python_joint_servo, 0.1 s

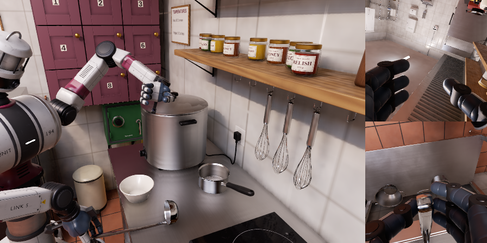R joints 108 32 59 121 -98 -44 -43, 445 -45 13, 11 33 -94, -69 70 17, 12, tips 0 -15 144, 23 15 146, 0 14 146, -23 15 147. L joints 168 45 1 105 -118 59 -22, 552 232 432, 41 -91 6, 90 40 -19, 44, tips 0 32 145, 23 -30 146, 0 -30 146, -23 -30 146. Torso joints 227. Camera 955 -495 675, -36 86 -37, 92 39 0
right.servo_j([1.893, 0.564, 1.024, 2.109, -1.707, -0.767, -0.758])
right.gripper.move(0.012)
right.move_thumb(0.000, -0.015, 0.144)
right.move_index(0.023, 0.015, 0.146)
right.move_middle(0.000, 0.014, 0.146)
right.move_ring(-0.023, 0.015, 0.147)
left.servo_j([2.928, 0.784, 0.015, 1.830, -2.053, 1.034, -0.376])
left.gripper.move(0.044)
left.move_thumb(0.000, 0.032, 0.145)
left.move_index(0.023, -0.030, 0.146)
left.move_middle(0.000, -0.030, 0.146)
left.move_ring(-0.023, -0.030, 0.146)
torso.move(0.227)

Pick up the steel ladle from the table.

right.servo_j([1.897, 0.608, 1.015, 2.158, -1.731, -0.776, -0.747])
right.move_thumb(0.000, -0.016, 0.145)
right.move_index(0.023, 0.015, 0.147)
right.move_middle(0.000, 0.015, 0.147)
right.move_ring(-0.023, 0.014, 0.146)
left.servo_j([2.929, 0.783, 0.015, 1.830, -2.053, 1.033, -0.375])
left.move_thumb(0.000, 0.031, 0.144)
